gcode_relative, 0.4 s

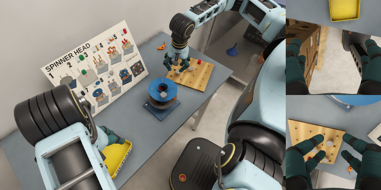R 407 -124 142, 3 -8 -100, 93 37 0, 33, tips 18 -25 131, 19 24 131, -19 24 131, -19 -24 131. L 351 389 316, 0 0 -100, 0 -100 0, 112, tips 19 66 131, 19 -66 131, -19 -66 131, -19 66 131. Base. Camera 184 406 739, 36 -44 -82, -82 -57 -5

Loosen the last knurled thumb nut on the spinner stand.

T1 G91 G1 X-31.6 Y93.0 Z27.4 A0.0 B0.1 C-47.1 S32.6
T2 G91 G1 X0.1 Y0.3 Z-0.1
